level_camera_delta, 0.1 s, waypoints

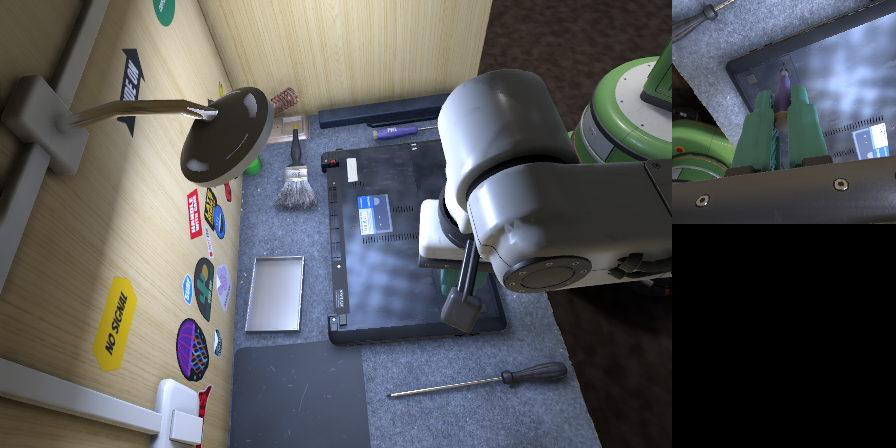R 88 452 202, 0 100 0, -99 0 13, 13. Camera 1353, -9 84 53, 99 11 0

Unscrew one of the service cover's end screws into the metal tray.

R501502500500412500491
